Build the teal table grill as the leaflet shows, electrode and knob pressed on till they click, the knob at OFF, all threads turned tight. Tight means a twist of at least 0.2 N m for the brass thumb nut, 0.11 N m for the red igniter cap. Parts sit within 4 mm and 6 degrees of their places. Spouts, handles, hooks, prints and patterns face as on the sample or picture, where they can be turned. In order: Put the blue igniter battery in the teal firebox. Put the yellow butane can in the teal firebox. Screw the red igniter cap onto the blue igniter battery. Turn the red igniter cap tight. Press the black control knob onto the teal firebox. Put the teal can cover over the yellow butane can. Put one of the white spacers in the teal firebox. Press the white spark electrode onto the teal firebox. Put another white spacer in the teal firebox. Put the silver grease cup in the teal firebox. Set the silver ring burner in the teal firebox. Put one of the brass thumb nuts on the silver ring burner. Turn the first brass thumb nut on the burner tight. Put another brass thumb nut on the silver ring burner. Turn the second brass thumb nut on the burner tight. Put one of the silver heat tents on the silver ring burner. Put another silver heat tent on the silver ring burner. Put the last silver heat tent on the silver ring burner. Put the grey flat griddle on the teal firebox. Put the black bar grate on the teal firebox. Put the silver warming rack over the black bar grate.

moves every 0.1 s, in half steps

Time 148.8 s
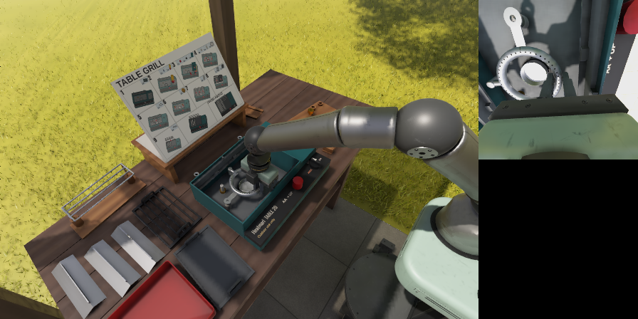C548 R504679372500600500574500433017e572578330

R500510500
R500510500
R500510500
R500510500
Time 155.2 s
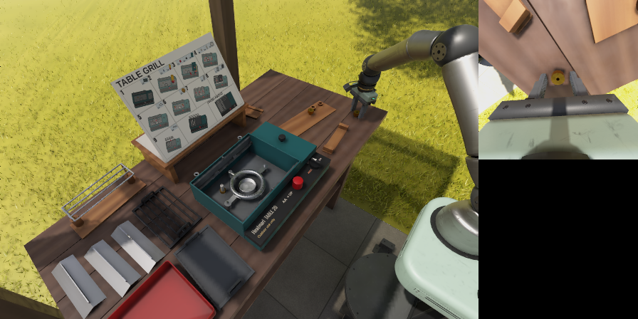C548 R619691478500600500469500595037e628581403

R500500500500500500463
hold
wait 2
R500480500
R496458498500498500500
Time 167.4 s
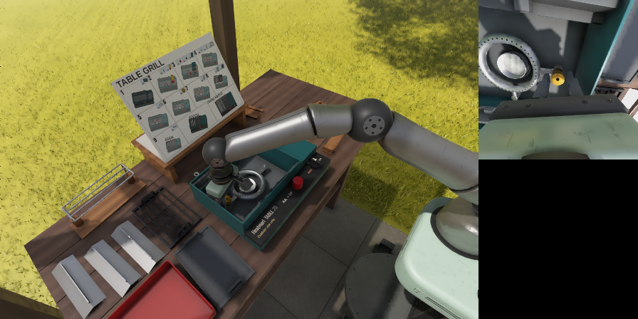C548 R477678362500600500460500408034e565599362

R500500500498426499500
R499500502500470500500
R500500500500494500500
hold
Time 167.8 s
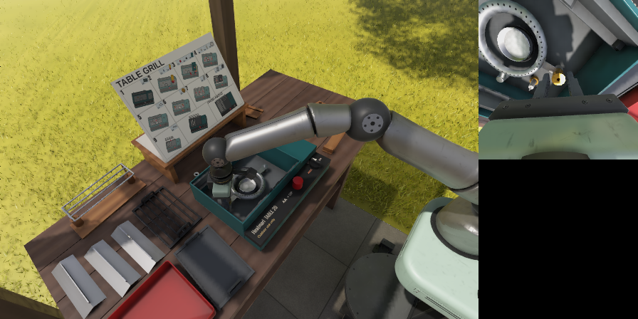C548 R477678362500600500494500400034e565600363

R500500500500502500466
hold
R500500500
hold
R500500500500502500500
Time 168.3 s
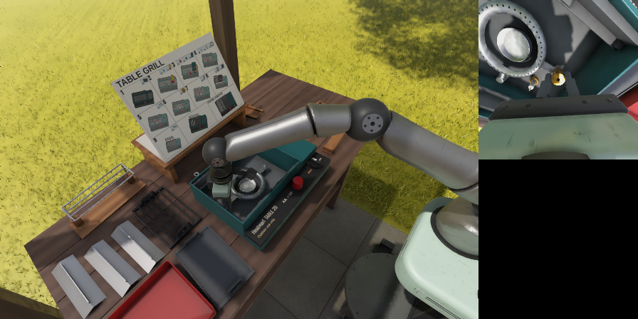C548 R477678362500600500493500400025e565600363

R500500500500538500500
R500500500500586500500
R500500500500610500500
R500500500500614500500
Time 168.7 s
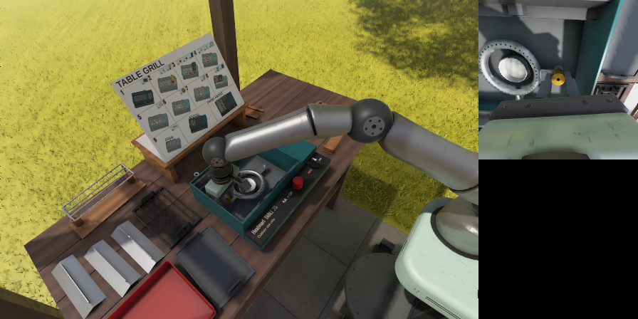C548 R477678362500600500435500424025e565599361

R500500500500614500500
R498500499500614500500
R498500499500614500500
R498500499500614500500
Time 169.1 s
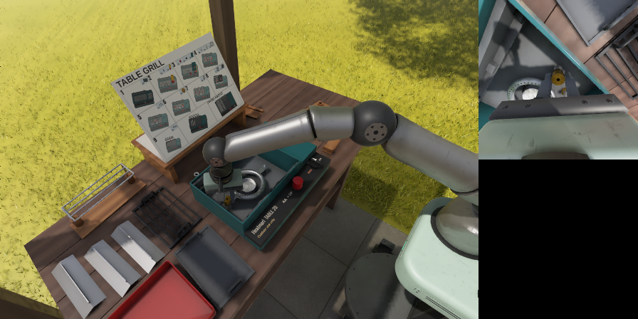C548 R477678363500600500400500501025e564597356

R498500499500614500500
R498500499500614500500
R498500499500616500500
R498500499500616500500
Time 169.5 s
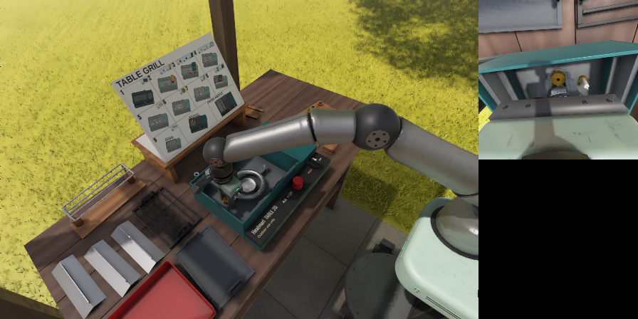C548 R477678362500600500436500577025e564596352

R496500498500614500500
R496500498500614500500
R496500498500614500500
R496500500500614500500
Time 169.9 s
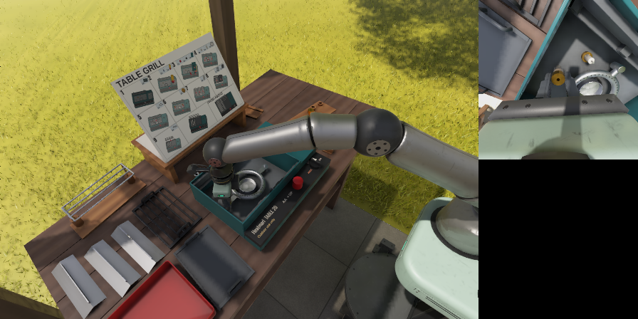C548 R477678362500600500517500599025e563595347

R496500500500616500500
R496500500502616501500
R497500501502614501500
R497502501502614501500
